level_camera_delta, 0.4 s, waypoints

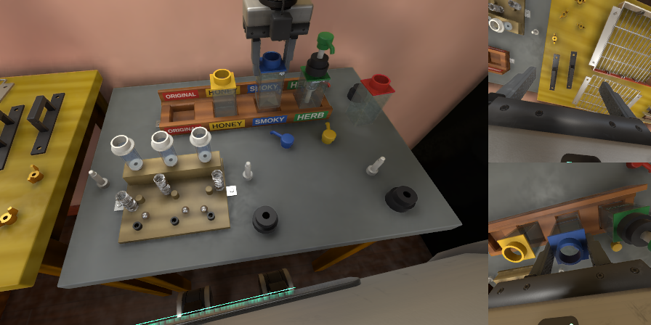R 56 277 428, 0 100 0, 99 0 14, 52. L -439 104 220, 0 100 0, -98 0 -20, 110. Base. Head -11 56. Camera 1210, 0 83 56, 100 0 0

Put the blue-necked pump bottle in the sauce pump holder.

R500525502501500500496 L500500500 B500500500
